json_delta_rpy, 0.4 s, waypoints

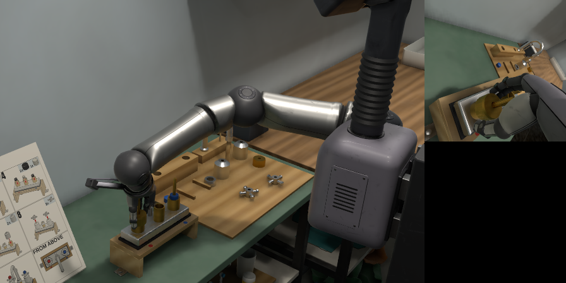R 481 118 123, 0 0 -100, 31 -95 0, 47, tips 12 9 105, 20 69 106, 5 69 106, -8 33 53. Base. Camera -210 1127 928, 41 -79 -45, -87 -49 7

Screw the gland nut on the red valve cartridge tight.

{"arm": {"position": {"x": 0.6, "y": -0.2, "z": 0.4}, "rotation": {"roll": 0.0, "pitch": 0.0, "yaw": 10.8}, "thumb": {"thumb_x": 0.1, "thumb_y": -0.4, "thumb_z": 0.0}, "index": {"index_x": 0.3, "index_y": -0.2, "index_z": 0.0}, "middle": {"middle_x": -0.1, "middle_y": 0.6, "middle_z": 0.0}, "ring": {"ring_x": 0.0, "ring_y": 0.0, "ring_z": 2.6}}, "base": {"forward": -0.2, "left": 0.1, "turn_left": 0.0}}
